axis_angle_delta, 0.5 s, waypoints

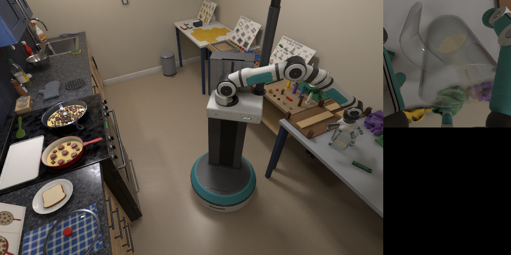R 14 729 119, -18 18 -97, -68 69 25, 158, tips 0 -106 137, 74 -23 147, 58 81 142, -58 81 142, -74 -24 147. Base. Camera 1117 121 1125, -68 -23 -70, -26 96 -7

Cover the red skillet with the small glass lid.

position: 0.1 -0.2 6.3; rotation: -0.16 -0.01 -0.99 0.5; thumb: 0.0 0.0 0.0; index: 0.0 0.0 0.0; middle: 0.0 0.0 0.0; ring: 0.0 0.0 0.0; little: -0.1 0.0 0.0
base: 0.0 0.0 0.0
